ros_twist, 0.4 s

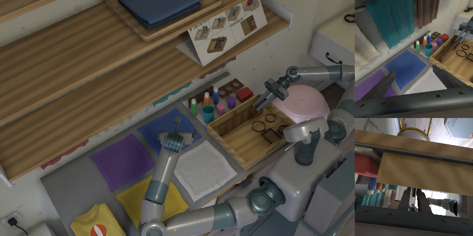R 471 -218 69, 11 94 -34, -99 11 0, 20. L 532 243 230, 51 -50 -70, -70 -71 0, 128. Base. Camera -301 830 1588, 52 -36 -78, -65 -75 -8

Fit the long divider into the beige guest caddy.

right_twist: {linear: {x: 0.002, y: 0.005, z: 0.011}, angular: {x: -0.22, y: 0.04, z: 0.00}}
right_gripper: {position: 0.020}
left_twist: {linear: {x: 0.000, y: 0.000, z: 0.000}, angular: {x: 0.00, y: 0.00, z: 0.00}}
left_gripper: {position: 0.128}
cmd_vel: {linear: {x: 0.000, y: 0.000}, angular: {z: 0.000}}
